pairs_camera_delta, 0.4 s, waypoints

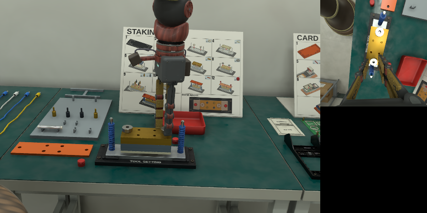R 14 43 787, -4 92 39, -22 -39 89, 30. Camera 1246, 4 -92 -39

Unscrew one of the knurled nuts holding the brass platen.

position x=+21 y=+1 z=-2 rotation rx=-0.2 ry=+12.0 rz=+5.4
